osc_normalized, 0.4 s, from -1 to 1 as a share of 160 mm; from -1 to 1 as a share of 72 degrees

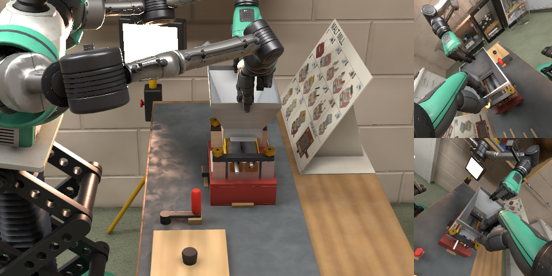R 512 -130 269, 0 8 -100, 1 100 8, 0, tips 15 42 124, 25 53 126, 6 54 125, -10 43 56, -22 42 51. L 514 68 275, -1 1 -100, 1 100 1, 0, tips 15 -41 124, 23 -53 126, 9 -53 125, -10 -43 56, -22 -41 51. Base. Camera 386 -1327 858, 3 87 -49, 100 -3 0

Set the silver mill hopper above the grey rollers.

[0.002, -0.013, -0.011, -0.005, 0.008, 0.007, 1.00, 0.000, 0.000, 0.000, -0.001, 0.004, 0.011, 0.000, 0.000, 0.000, 0.000, 0.000, 0.000, 0.000, 0.000, 0.000, 0.003, -0.007, -0.020, -0.008, 0.000, 0.000, 1.00, 0.000, 0.000, 0.000, 0.007, -0.024, 0.012, -0.003, 0.014, -0.013, 0.000, 0.000, 0.000, 0.000, 0.000, 0.000, 0.000, 0.000, 0.000]
